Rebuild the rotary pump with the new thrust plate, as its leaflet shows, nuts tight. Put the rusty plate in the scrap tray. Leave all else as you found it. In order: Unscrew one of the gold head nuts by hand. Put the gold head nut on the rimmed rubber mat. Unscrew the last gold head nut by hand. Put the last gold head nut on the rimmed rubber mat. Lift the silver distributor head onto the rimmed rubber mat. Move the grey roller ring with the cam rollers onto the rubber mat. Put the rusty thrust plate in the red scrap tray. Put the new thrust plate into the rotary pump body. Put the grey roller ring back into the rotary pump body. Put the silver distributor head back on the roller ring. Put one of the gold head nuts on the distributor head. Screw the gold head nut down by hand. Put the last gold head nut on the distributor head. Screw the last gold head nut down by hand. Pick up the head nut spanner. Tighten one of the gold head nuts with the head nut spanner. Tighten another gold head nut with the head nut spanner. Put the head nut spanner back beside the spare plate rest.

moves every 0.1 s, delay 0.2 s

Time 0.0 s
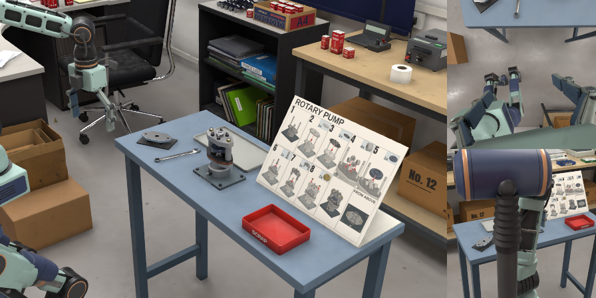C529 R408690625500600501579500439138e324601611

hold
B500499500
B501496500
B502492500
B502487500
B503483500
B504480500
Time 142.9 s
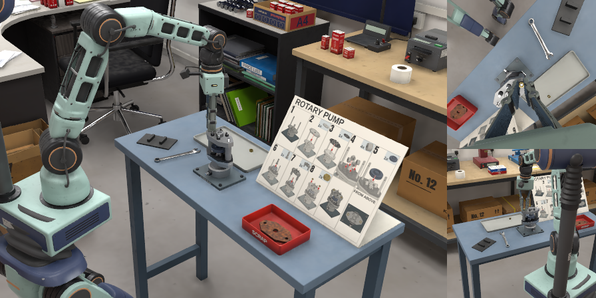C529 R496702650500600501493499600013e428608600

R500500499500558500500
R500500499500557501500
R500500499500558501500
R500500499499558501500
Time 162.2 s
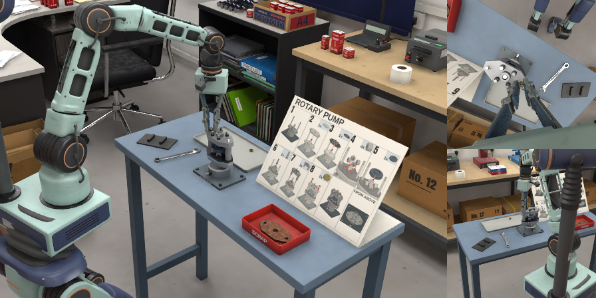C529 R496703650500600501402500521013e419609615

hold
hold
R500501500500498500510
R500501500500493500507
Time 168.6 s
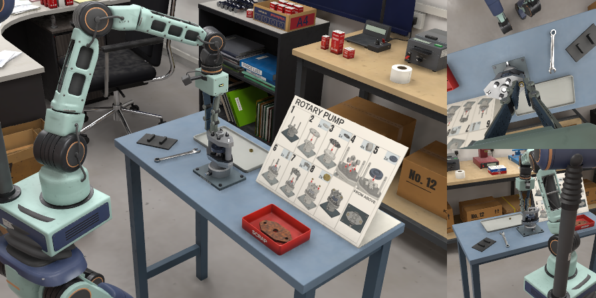C529 R496703650500600501439500580014e418610618

hold
hold
hold
hold
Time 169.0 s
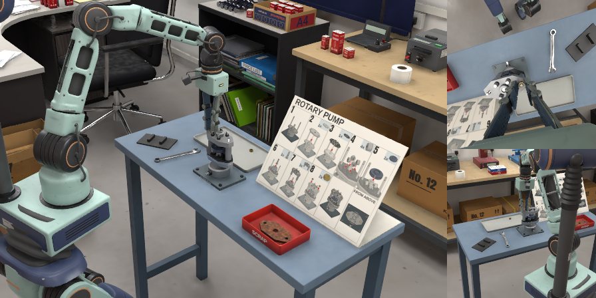C529 R496703650500600501440500580020e418610618

R500491500
R502480501500497500500
R508469507500485500500
R516468514500472500503
R522482519500460500500
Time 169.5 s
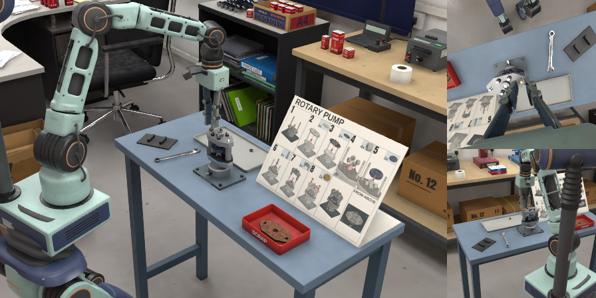C529 R497697650500600501436500577020e417610617

R525501521500452500500
R524516521500448500500
R520526519500447500500
R518530517501447500500
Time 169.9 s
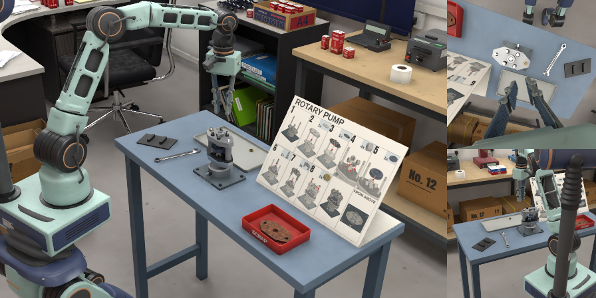C529 R506691659500600500403500524023e425614621

R518530516501448500500
R518530516501448499500
R518531516501448499500
R518531516501448500500
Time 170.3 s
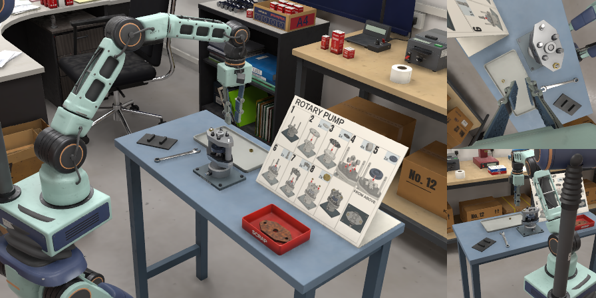C529 R515704666500600500415500447023e437622625

R518530516501448500500
R517530516501448499500
R518530516501448499500
R517529515501451500500
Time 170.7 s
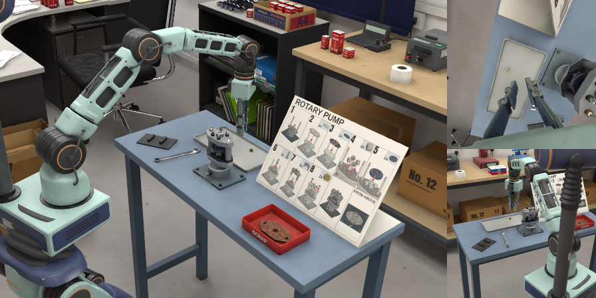C529 R523718673500600500479500402023e448632628

R516527514501456500500
R512520511501470499500
R508513507501486499500
hold
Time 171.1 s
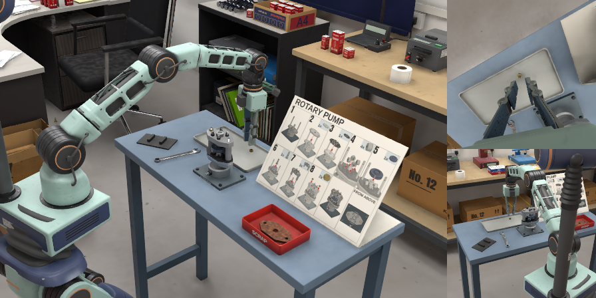C529 R530730679499600500547501412023e458646630

R501502501500499499500
hold
R500500500500500500500
hold
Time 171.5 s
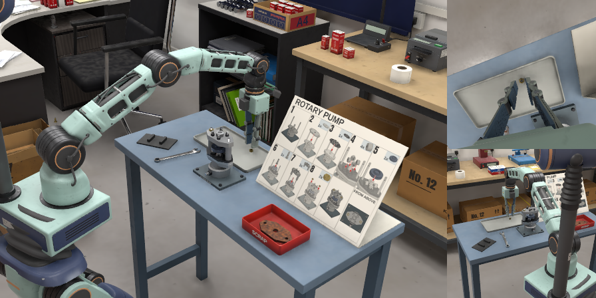C529 R531732681500600501554500416023e460649631

hold
hold
R500508500
R500515499
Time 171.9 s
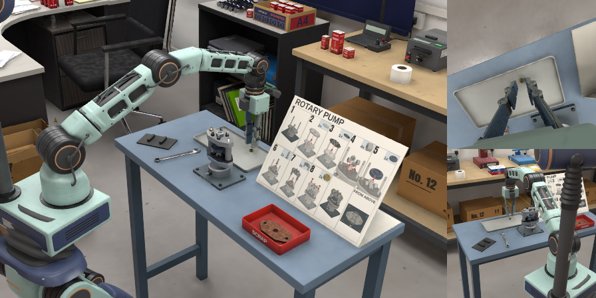C529 R532732680500600501554501416023e460649631

R500517499
R500513500
R500507500
hold
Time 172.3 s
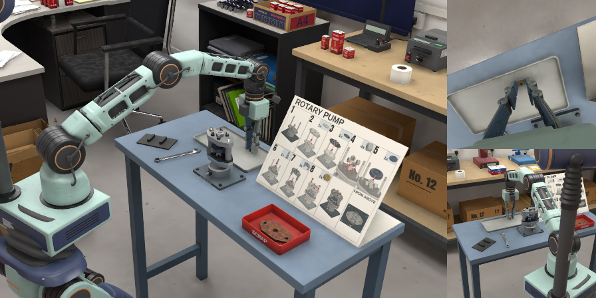C529 R532738680500600501554501416023e461651631

hold
R500502500
R500501500500500500484
hold
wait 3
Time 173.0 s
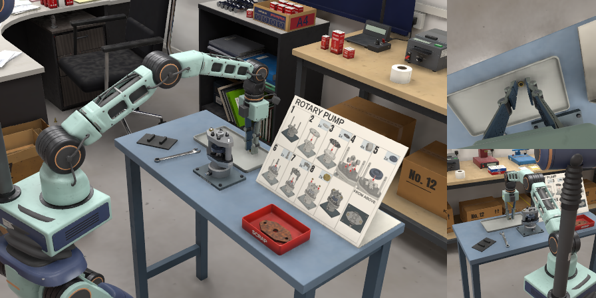C529 R532738680500600500553500415023e460651632

hold
hold
hold
hold
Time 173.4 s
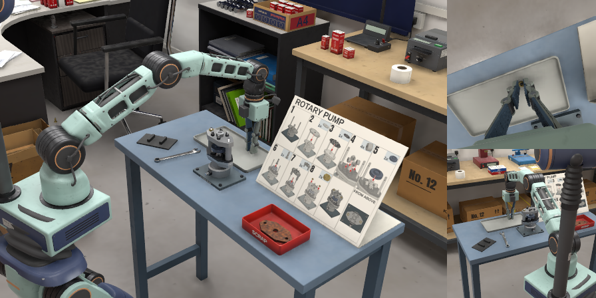C529 R532739680500600500553500415013e460651632

hold
R500495501
R499486500500498500500
R497469493500488500500
R494455485500476500500
R489453477500461500500
R485459471500449500500
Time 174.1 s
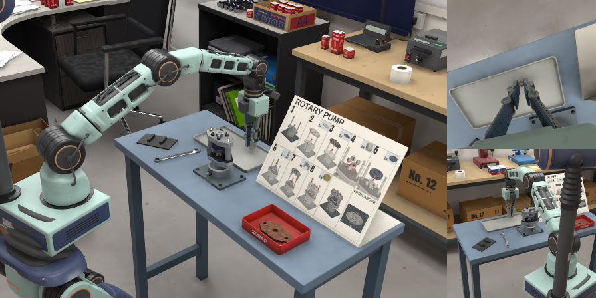C529 R531732679501600500560500420013e459647630

R483461467500444501500
R484461466499443501500
R484461467499442500500
R483462467499443500500
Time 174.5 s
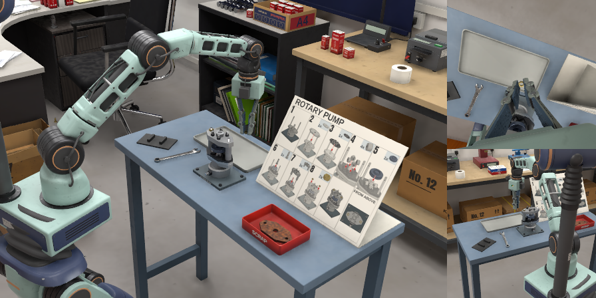C529 R525713667501600501598499479013e453630617

R484462467500443501500
R484465467500442501500
R484478468500443500500
R484492468499442500500
